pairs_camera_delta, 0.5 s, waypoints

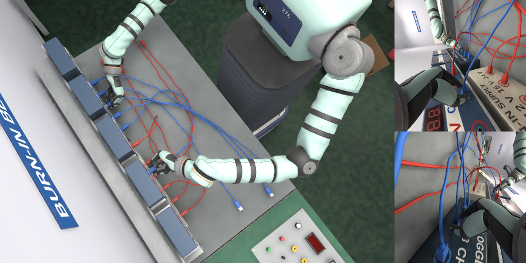R -332 -106 1109, -58 66 47, 66 72 -20, 5, tips 17 28 104, 13 53 106, 6 38 52. L -137 120 932, -65 53 54, 52 83 -19, 5, tips 14 -29 104, 14 -54 107, 5 -38 53. Base. Camera 1094, 1 -26 -97

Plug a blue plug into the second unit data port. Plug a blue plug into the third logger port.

R: position x=+17 y=-10 z=+5 rotation rx=-1.3 ry=-1.6 rz=+4.6 grip=+4 thumb thumb_x=+1 thumb_y=-3 thumb_z=+0 index index_x=+0 index_y=+2 index_z=+0 middle middle_x=+0 middle_y=+0 middle_z=+0 | L: position x=+2 y=+0 z=+0 rotation rx=-0.1 ry=+0.0 rz=+0.0 grip=+8 thumb thumb_x=+0 thumb_y=+7 thumb_z=+0 index index_x=-1 index_y=-4 index_z=-2 middle middle_x=+0 middle_y=+2 middle_z=+6 | base forward=+0 left=+0 turn_left=+0.0
